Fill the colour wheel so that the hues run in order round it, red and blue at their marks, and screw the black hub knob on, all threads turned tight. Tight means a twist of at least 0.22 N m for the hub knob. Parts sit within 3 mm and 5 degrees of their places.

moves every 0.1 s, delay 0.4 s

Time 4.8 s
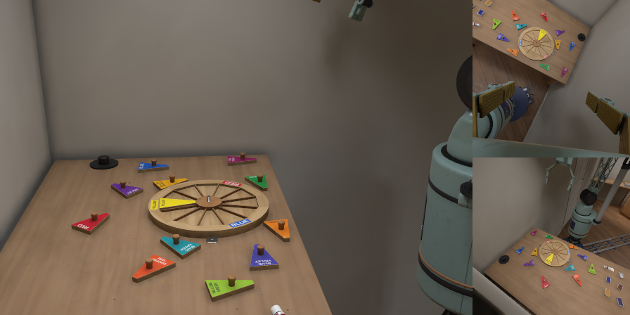C521 R560531602466594501462485591176e667403528

hold
B496500500
B486500500
B471500500
B458500500
B448500500
B443500500
B442500500
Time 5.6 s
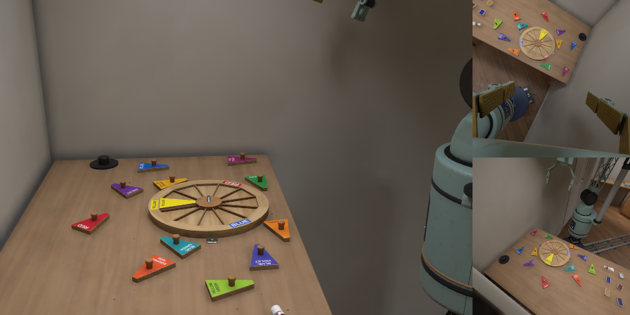C521 R562532601466594501462486591176e668403527

B445500500
B452500500
B463500500
B476500500
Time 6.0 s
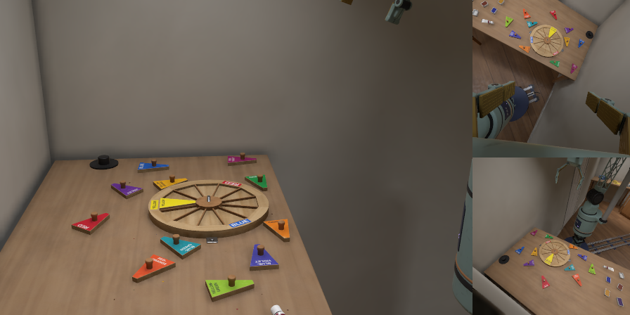C521 R581531587466594501462485591176e684403514

B490500500
hold
hold
hold
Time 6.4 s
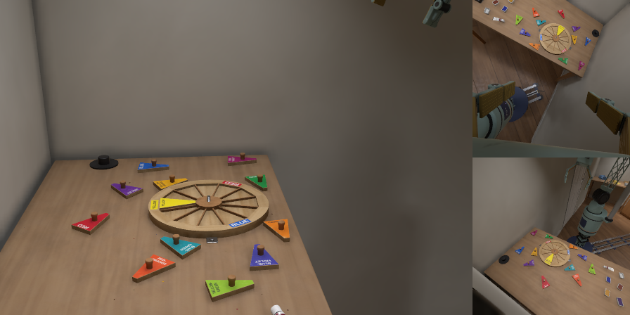C521 R596531575465594501462485591176e701403501

hold
hold
hold
R499500500
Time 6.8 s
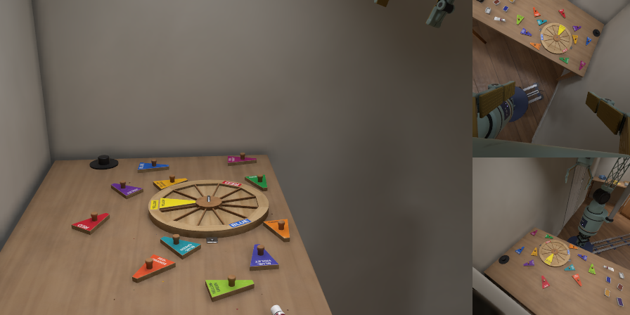C521 R596531575465594501462485591176e703403500

R498501500
R496502500500499501500
R494502500
R491503500501498501500
R488504499501498501500
R487505499501497502500
R485506499500497503500
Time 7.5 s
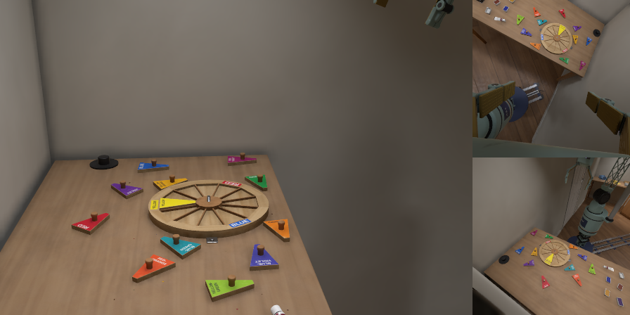C521 R595532575465594501461485591176e702403501

R483507499500496503500
R481508498501496503500
R479508498502496503500
R478509497502496503500
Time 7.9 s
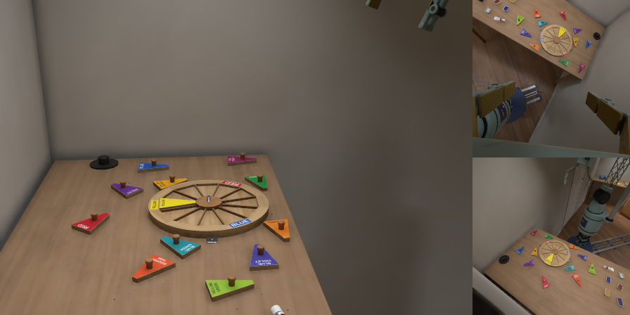C521 R592533575465594501459484590176e700402504

R476510498501496504500
R475512497501495504500
R474513496502495504500
R473514495503495504500
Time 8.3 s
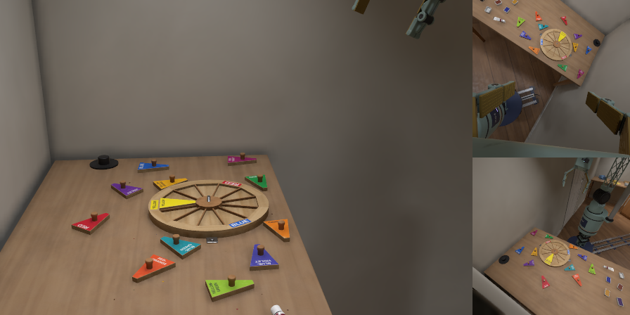C521 R583537574462592500454481587176e695401510

R473514495503495504500
R472516495503495504500
R471518494503495504500
R473519493503495504500
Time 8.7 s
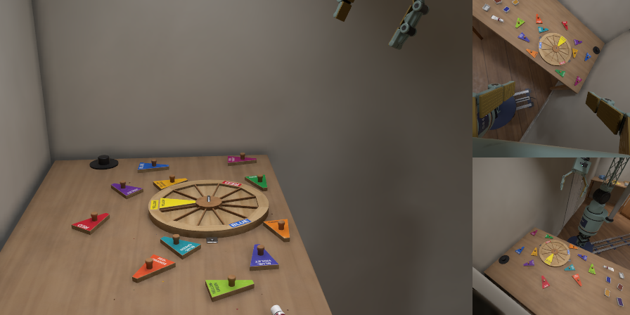C521 R573542573459591500449477583176e688400516

R473520493504495503500
R474522492504495503500
R474523491505495503500
R476524492505494502500
